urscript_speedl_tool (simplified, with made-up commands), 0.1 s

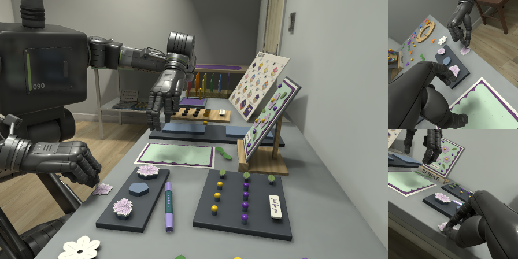R -205 299 531, 47 83 29, 86 -50 5, 0, tips 14 37 124, 17 47 124, 7 43 69, -10 41 61, -21 40 55. L -80 222 706, -1 100 -4, 28 4 96, 66, tips 15 -6 125, 24 -87 125, 6 -87 125, -10 -40 66, -21 -39 59. Base. Camera 325, 1 32 95, 100 -3 0

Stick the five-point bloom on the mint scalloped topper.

right: speedl(in_tool([0.026, 0.012, 0.013, -0.15, 0.01, 0.00]), a=5)
right: rq_move(255)
right: set_thumb([-0.007, -0.021, 0.007])
right: set_index([-0.005, 0.026, 0.015])
right: set_middle([0.000, 0.000, 0.010])
right: set_ring([0.000, 0.000, 0.000])
right: set_little([0.000, 0.000, 0.000])
left: speedl(in_tool([0.000, 0.000, 0.000, 0.00, 0.00, 0.00]), a=5)
left: rq_move(80)
left: set_thumb([0.000, 0.000, 0.000])
left: set_index([0.000, 0.000, 0.000])
left: set_middle([0.000, 0.000, 0.000])
left: set_ring([0.000, 0.000, 0.000])
left: set_little([0.000, 0.000, 0.000])
set_base([0.000, 0.000, 0.00])
